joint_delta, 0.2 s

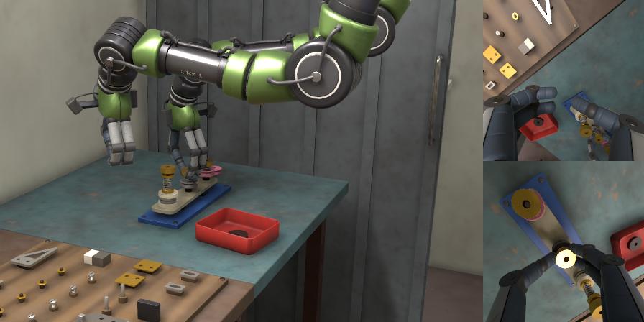R joints -24 21 63 -25 -67 -123, 570 -32 79, -17 8 -98, -88 45 18, 18, tips 0 -17 144, 12 17 146, -12 19 146. L joints 3 13 86 29 -71 131, 601 198 154, 0 0 -100, 73 -68 0, 19, tips 0 19 130, 12 -17 130, -12 -17 131. Torso joints 829. Base. Camera -100 1277 560, 37 -88 -30, -92 -39 2

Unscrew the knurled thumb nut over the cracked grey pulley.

R509484526597581242487t500499500i500499500m500499500 L500499501500500500501t500500500i500499500m500500500 B500500500
